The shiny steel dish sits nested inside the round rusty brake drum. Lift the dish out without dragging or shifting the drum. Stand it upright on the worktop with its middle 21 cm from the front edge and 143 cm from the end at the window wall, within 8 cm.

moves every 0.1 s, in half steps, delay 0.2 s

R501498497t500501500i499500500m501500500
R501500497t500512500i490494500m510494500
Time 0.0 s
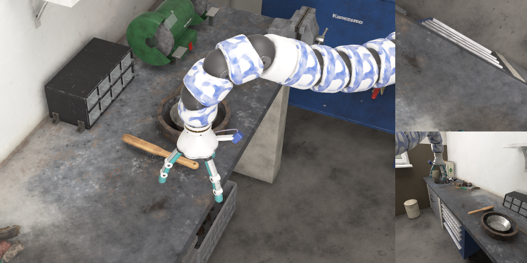C543 R501779515500600500459500409142t500418647i571541647m429541647e562717536

R502504499
Rt500510499i491495499m509495499
Rt500507499i491495499m509495499
Rt500506500i490495500m510495500
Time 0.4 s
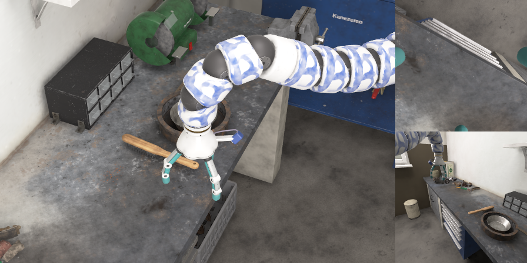C543 R501780515500600500459500409123t500430647i560535647m440535647e562717536

Rt500505500i490494500m510494500
Rt500506500i489494500m511494500
Rt500507500i490494500m510494500
Rt500508500i490494500m510494500
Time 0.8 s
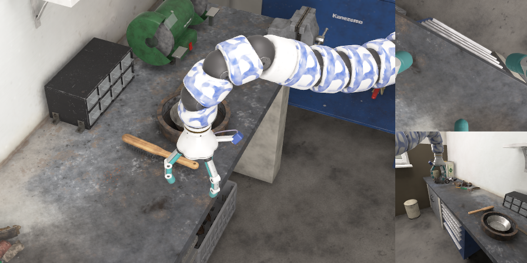C543 R501780515500600500459500409101t500438646i549528647m451528647e562717536

Rt500508500i490494500m510494500
R503498497t500509500i490494500m510494500
Rt500509500i490494500m510494500
Rt500511500i490494500m510494500
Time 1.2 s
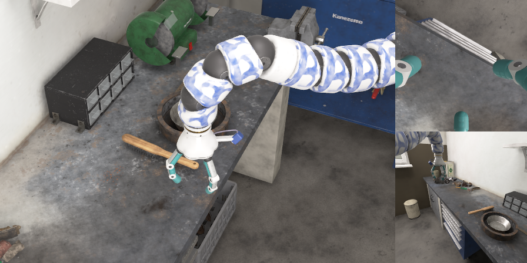C543 R501780515500600500459500409072t500449647i535520647m465520647e562717536

Rt500512500i490494500m510494500
Rt500512500i489494500m511494500
Rt500512500i489494500m511494500
Rt500512500i491495500m509495500
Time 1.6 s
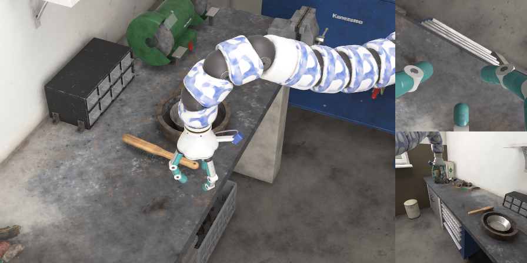C543 R501780515500600500459500409048t500462647i525514647m475514647e562717536

Rt500512500i495497500m505497500
R501500497t500512500i497498500m503498500
R503500497t500503499i494496498m506496498e500504491
Rt500510495i483490491m517490491e503504488
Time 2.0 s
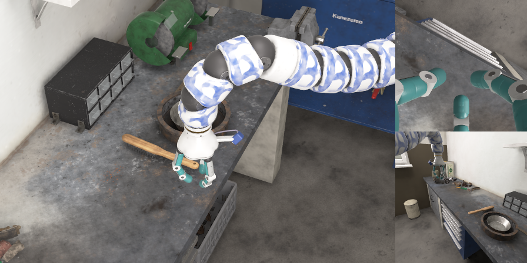C543 R501780515500600500459500409024t500478647i516510647m484510647e562717536

Rt500504499i495497498m505497498e504498489
Rt500510497i492495495m508495495e504492494
Rt500499503i509505504m491505504e503486497
Ri508505504m492505504e503482497
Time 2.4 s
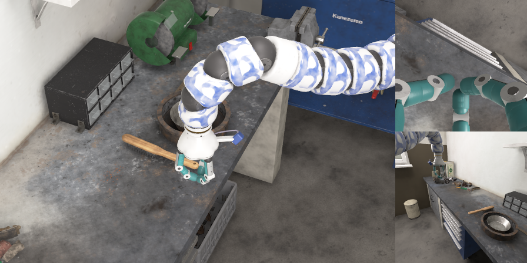C543 R501780515500600500459500409004t500486644i507503642m493503642e563717535

Re502480499
Rt500498501e503478501
Re502480504
Re501482502
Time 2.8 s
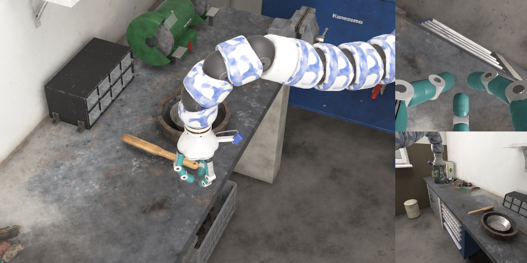C543 R501780515501600500459500409018t500483647i515508646m485508646e563713534

R502496499
hold
hold
hold
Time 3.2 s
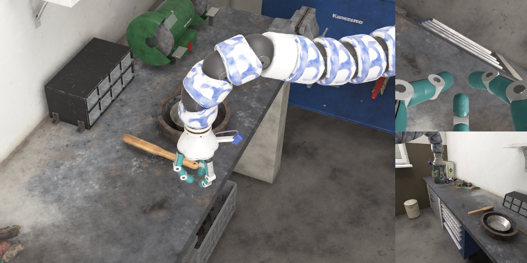C543 R501780515500600500459500409019t500482647i515509647m485509647e564711534

R496494495500500504500e508516479
R495494498500502509500e518534457
R503500503500506509500e528550438
R508504509501508506500e530546443
R509506511501510506500e526536454
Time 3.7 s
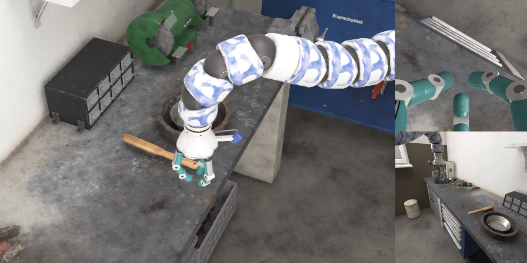C543 R500779514498600499459498409019t500482647i515509647m485509647e567715529

R505502511501508508500e524524466
R506504508501508508500e522522466
R503500507500508509500e521520469
R505500507500508509500e520518470
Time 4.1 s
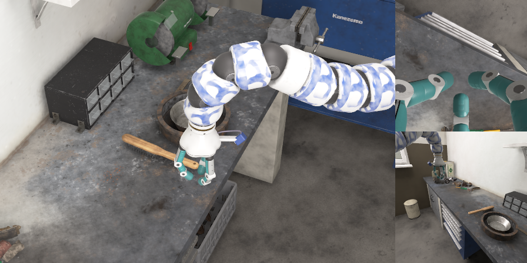C543 R501780517493600499454496411019t500482647i515509647m485509647e571720522

R506504515498512512500e530522468
R507504527496524517500e537528460
R508504543497534523500e543532453
R510508554492546527500e554538453
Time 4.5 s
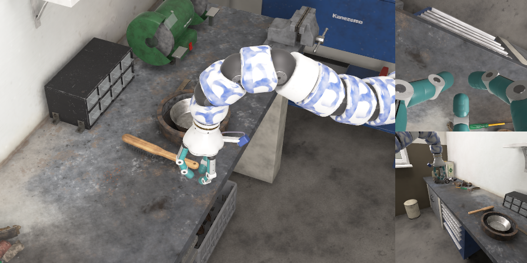C543 R501780519487599498449492414019t500482647i515509647m485509647e576724516

R515510570489556531500
R518514582485564531500
R517514584482566529500
R516514582481564526500
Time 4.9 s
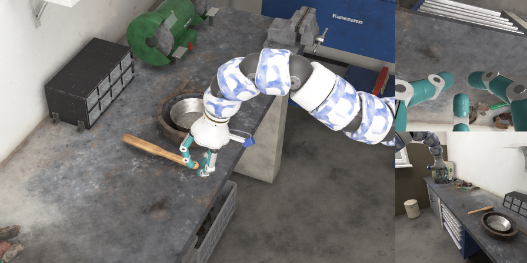C543 R502781529471596498431477432019t500482647i515509647m485509647e585730510

R512510582479564518500
R511508585480566509500
R509510586477568503500
R509512586477568503500
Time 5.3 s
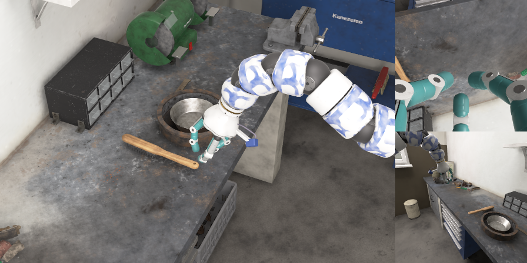C543 R505784545458591500413460470019t500482647i515509647m485509647e590735511

R511512587477568503500
R512510588477568503500
R512510588475568502500
R510510589476568504500
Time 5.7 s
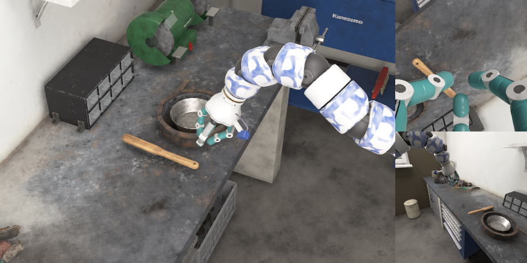C543 R506786560458590505410457512019t500482647i515509647m485509647e588737519

R511510587476568504500
R511510587476568504500
R512510588476568506500
R511512591476568506500
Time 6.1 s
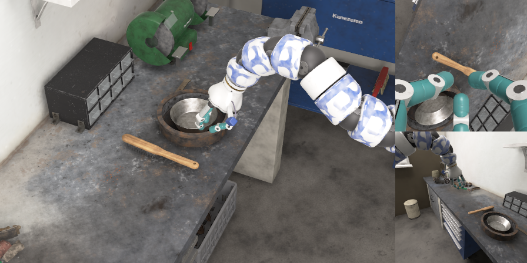C543 R508788574458591508422460547019t500482647i515509647m485509647e586739528

R512514593477570503500
R512518597478570501500
R512520599478568501500
R513524601480564500500
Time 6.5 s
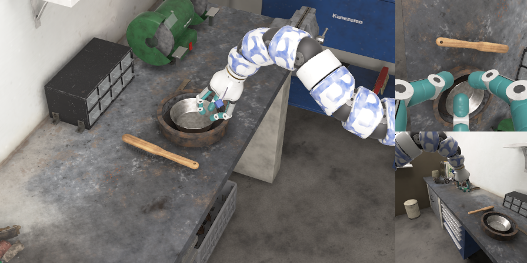C543 R509790590460591512449467579019t500482647i515509647m485509647e585741539

R512526599482558499500
R510530594485548496500
R508534590488536492500
R509538586488524488500
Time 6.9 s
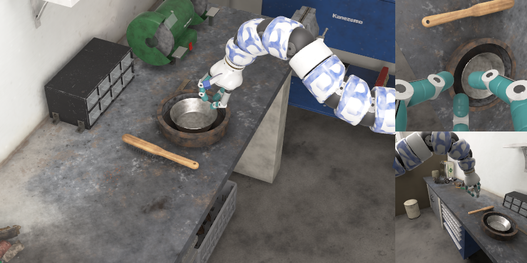C543 R511795607466593515481478596019t500482647i515509647m485509647e582744554

R509546581488512481500
R508544575489504479500
R509538561489500481500
R512532547492498486500
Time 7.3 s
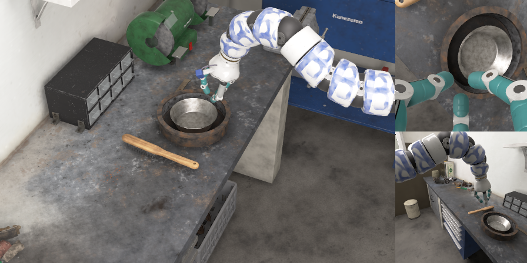C543 R512803622476596513494485599019t500482647i515509647m485509647e580744575

R507516527
R504506509497498497500
R502500499
hold
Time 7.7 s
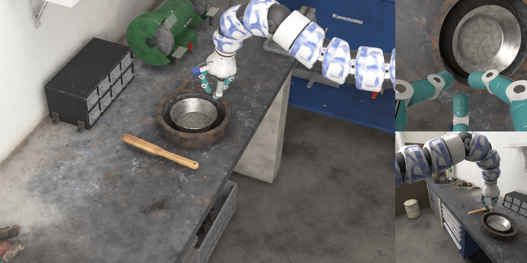C543 R514808630484598509492490599019t500482647i515509647m485509647e580743587

hold
hold
hold
R501496497
R500496496
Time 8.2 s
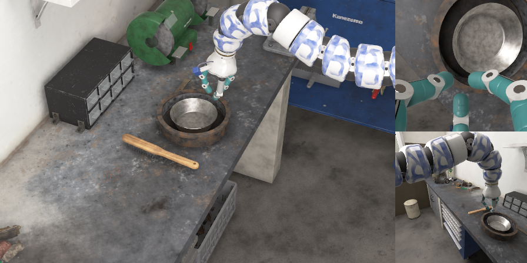C543 R514808630484598508492491599019t500482647i515509647m485509647e580742587

hold
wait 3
R501502497
R501516497e499520503
R501536497e499540503
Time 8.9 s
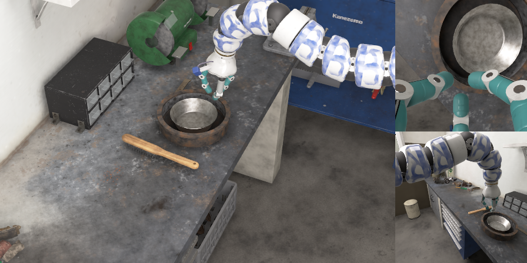C543 R513808629484598508492490599019t500482647i515509647m485509647e580742587

R501554497e499558503
R501562497e499564503
R501564497e502562504
R500558496e502558504
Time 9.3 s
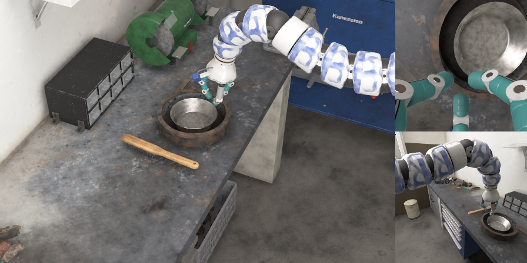C543 R514818630485598508492491599019t500482647i515509647m485509647e580751587

R501546497e499552503
R501526497e498536501
R501510497
hold
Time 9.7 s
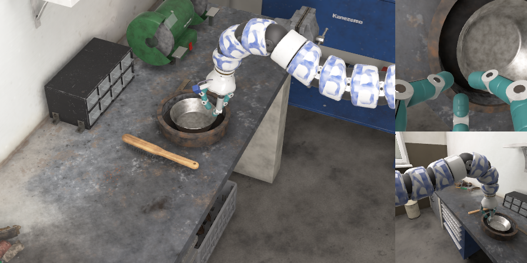C543 R514825629484598508492491599019t500482647i515509647m485509647e580760587

hold
R502510504498502494500
R502522510493504490500
R503536516490504482500
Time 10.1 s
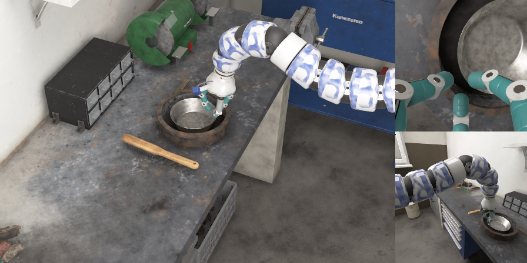C543 R513826629485599508492491599019t500482647i515509647m485509647e580760588

R503542516489502481500e475474587
R503542512489502481500
R501534506492502486500
R501530502e483468551
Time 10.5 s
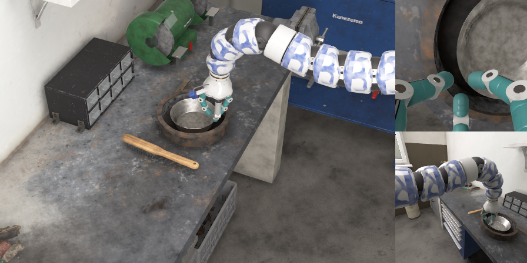C543 R514833632496600503493497600019t500482647i515509647m485509647e576756601

R501524502e492482532
R499520503499500503500
R494518502502500506500
R491516504503500507500
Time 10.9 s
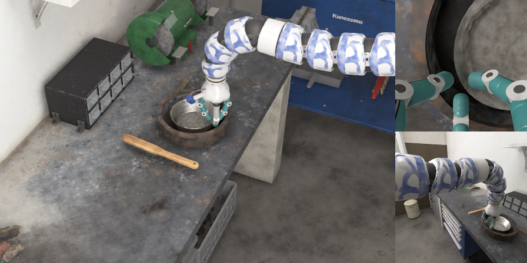C543 R514838633499600500494500600019t500482647i515509647m485509647e574752607

R491514504506500508500t500503500i498499500m502499500
R491512504506500508500t500505500i496498500m505498500
R491512504506500508500t500505500i495497500m501500500
R492510501503500507500t500505500i495497500
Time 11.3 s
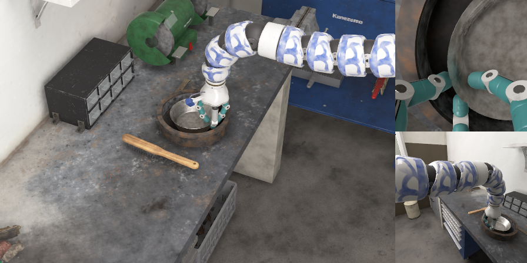C543 R512841634495600503494497600014t500485647i513508647m486508647e575755606

Rt500505500i495497500
R497502499t500501500i495497500
Ri497498500
Rt500506497i494496496m507496497
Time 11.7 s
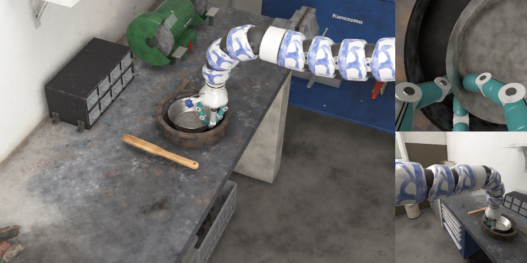C543 R511842635493600504494496600009t500488647i509505647m486508647e575757605

Rt500512494i489493492m513492493
Rt500511495i490494493m511494494
Rt500510495i488492492m510495495
Rt500510495i487491491m510497495
Ri487490491
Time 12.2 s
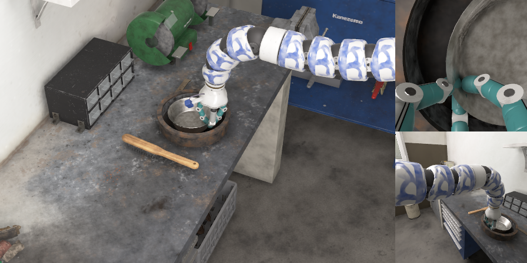C543 R510842635492600504494496600003t500492646i507505646m490504645e576757605

Ri487489490m510498495
Rt500510494i486489490m511498495
R500496496504498505500
R502492495507498510500t500511494i486488489m512498494
R504488494509500516500i485487489e536538452
R503480497511500519500t500512493i483486487m514497493e537534449
R503480497511500521500t500512493m514497493e535534441
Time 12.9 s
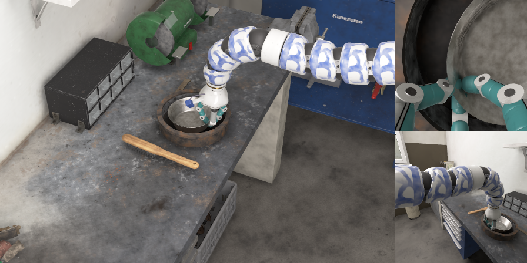C543 R510842634488599507493492599002t500492645i508505646m490504644e579762600

R500474500515500524500m514498493
R503476497515500524500
R504474498516500526500m513499494
R507472497516500526500
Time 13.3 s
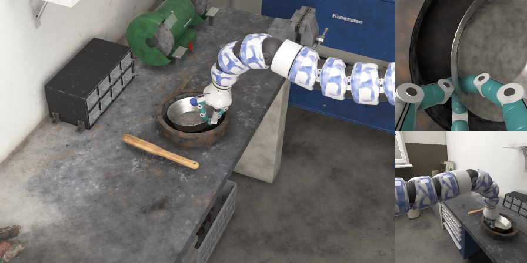C543 R510839634476596512495486599001t500493645i508504646m492503644e584768588

R507460497519500529500
R506440498518500527500
R507424495t501510494i481486485m511499494
R504418498508502508500
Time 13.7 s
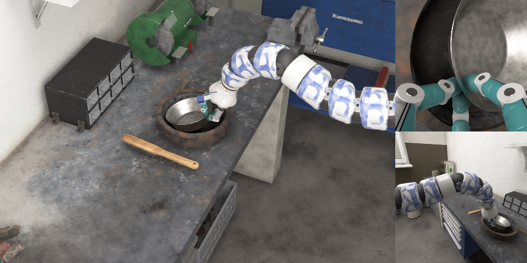C543 R511832634460589521498476597001t500494645i510504647m493504644e589773574

R501426497503502503500
R498448496t501510495i481485485m511500495
R498468496t501510494i480485484
Rt501510494e496508502
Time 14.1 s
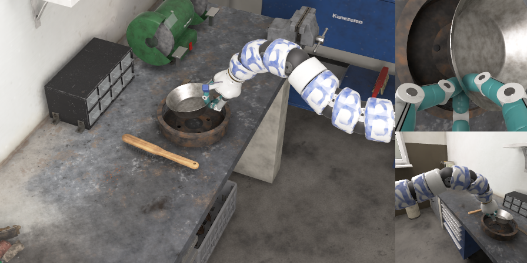C543 R511821635457587524499473596001t500494645i510504647m493504644e588768570

Rt501510494m510501495
Rt502510495m510501496
Rt502510495
R500496496t502510494
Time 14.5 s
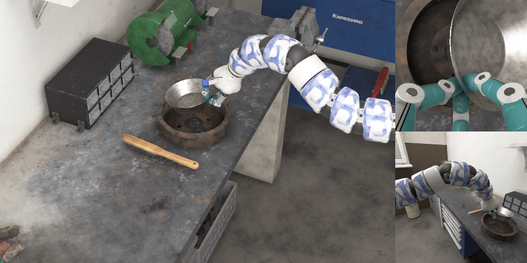C543 R511819635457587524499473596001t500494645i510504647m493504644e587769570

R499496494t502510494i479485483m510501496
R491496480501496502500t502509494
R481496460501494502500t502509495
R466496432499490503500t502509495m509502497
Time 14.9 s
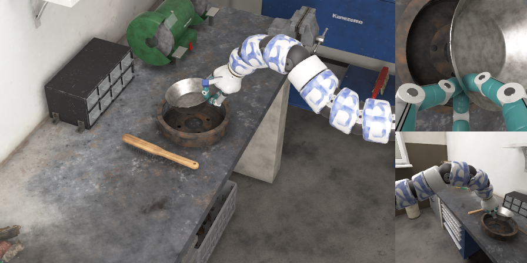C543 R511818634457587524499473596001t500494645i510504647m493504644e587769570

R454496409499488503500t502509495
R444496391499486503500t502509495
R440496382499484503500t502509495i479485482
R439496380499482503500t502509495
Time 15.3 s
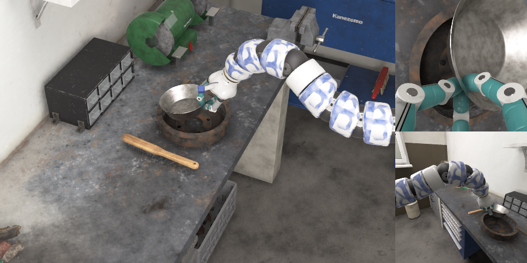C543 R505818623455587521494473596001t500494645i510504647m493504644e585769562

R439494378500482504500t502509495m508503497
R439494378500482504500t502509495
R438494377498482505500t502509495i478484482
R438496377498482505500t502509495
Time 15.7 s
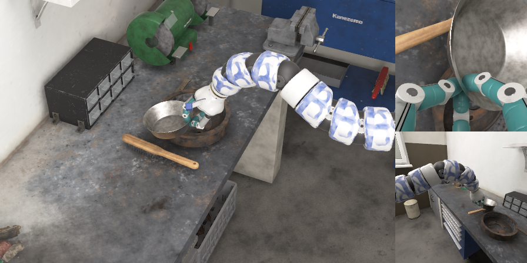C543 R494818603452586516485474595001t500494645i510504647m493505644e582767553

R439494378498484505500t502509495
R439494378498484505500t502509495e482480473
R440498376498482505500t502509495e480478480
R441508379499482507500t502509495i478485482
